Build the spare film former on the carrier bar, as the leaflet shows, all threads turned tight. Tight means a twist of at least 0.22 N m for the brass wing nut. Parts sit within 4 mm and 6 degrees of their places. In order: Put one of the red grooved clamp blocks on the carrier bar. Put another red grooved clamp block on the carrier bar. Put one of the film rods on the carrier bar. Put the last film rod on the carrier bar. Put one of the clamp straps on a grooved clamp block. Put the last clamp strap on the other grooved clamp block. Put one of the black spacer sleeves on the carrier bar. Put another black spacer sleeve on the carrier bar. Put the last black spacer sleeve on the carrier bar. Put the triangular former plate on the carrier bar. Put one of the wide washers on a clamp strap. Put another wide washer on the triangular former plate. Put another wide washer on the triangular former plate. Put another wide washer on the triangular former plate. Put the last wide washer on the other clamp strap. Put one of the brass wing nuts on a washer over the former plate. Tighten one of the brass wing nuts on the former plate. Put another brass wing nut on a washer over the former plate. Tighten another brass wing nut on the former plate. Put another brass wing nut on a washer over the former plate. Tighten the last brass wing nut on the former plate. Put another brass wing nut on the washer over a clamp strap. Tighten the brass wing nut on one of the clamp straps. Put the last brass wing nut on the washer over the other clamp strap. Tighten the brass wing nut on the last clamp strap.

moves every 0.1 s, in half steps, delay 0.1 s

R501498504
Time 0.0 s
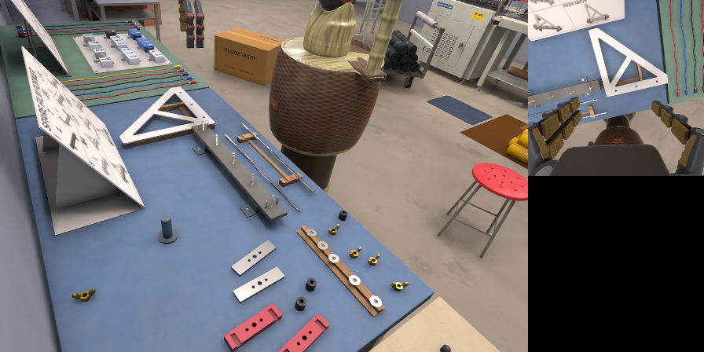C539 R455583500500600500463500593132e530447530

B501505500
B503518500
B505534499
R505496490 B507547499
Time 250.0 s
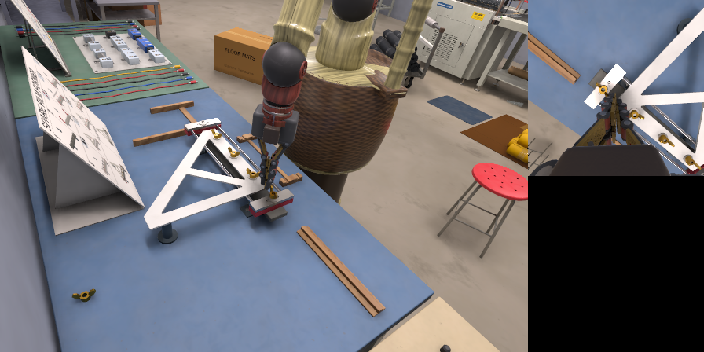C539 R517628404499600499403500523000e543472456

R559500446
R521498421
R482498417
R446498441
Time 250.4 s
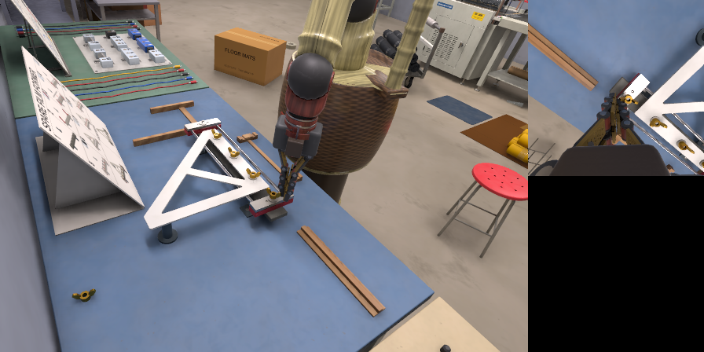C539 R526629393499600500403499523000e549474451

R424496469
R432494517
R462494560
R497494588
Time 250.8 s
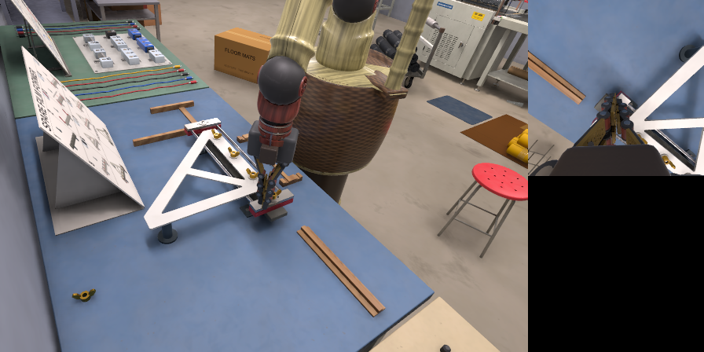C539 R513629389500600500403500523000e542478448

R523496596
R544496567
R568498525
R569500474
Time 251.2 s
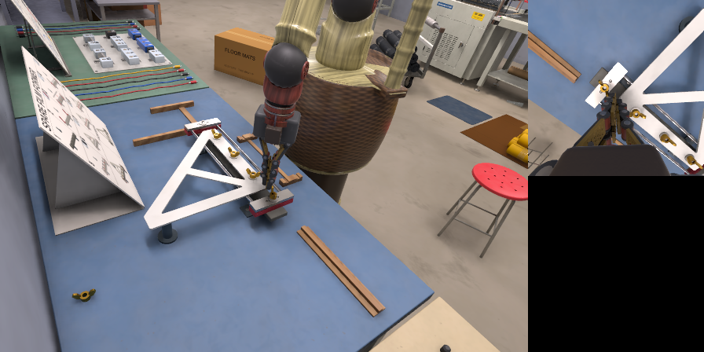C539 R518629404499600499403500523000e543472456

R553500439
R514498419
R476496419
R442496444
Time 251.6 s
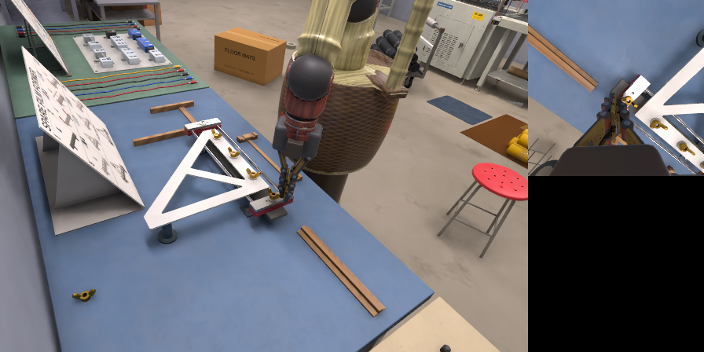C539 R526629392499600500403499523000e548474450

R421496479
R433498525
R465496565
R505496589
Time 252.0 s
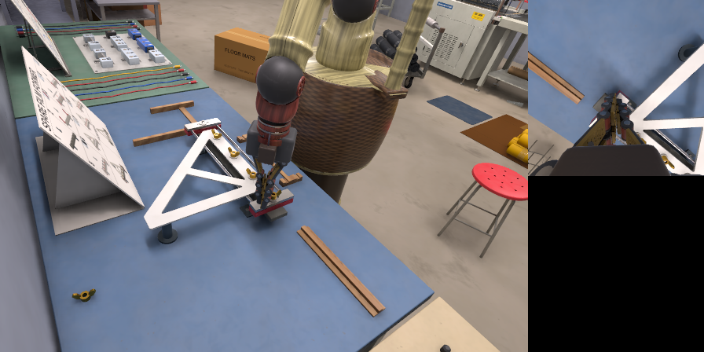C539 R513629390500600500403500523000e541478448

R528494594
R549496563
R569498516
R567500466
